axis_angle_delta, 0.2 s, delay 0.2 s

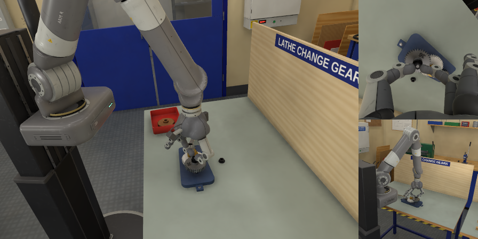R 472 -4 83, 0 0 -100, -73 68 0, 9, tips 0 -19 158, 30 114 166, 0 14 160, -30 114 165. Base. Camera 544 -642 619, -15 85 -51, 99 12 -9

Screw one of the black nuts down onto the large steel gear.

position: 0.2 0.1 -0.1; rotation: 0.00 0.00 -1.00 54.0; gripper: 0.0; thumb: 0.0 0.5 -0.2; index: 0.0 -0.8 0.5; middle: 0.0 -0.7 -0.4; ring: 0.0 -1.3 0.8
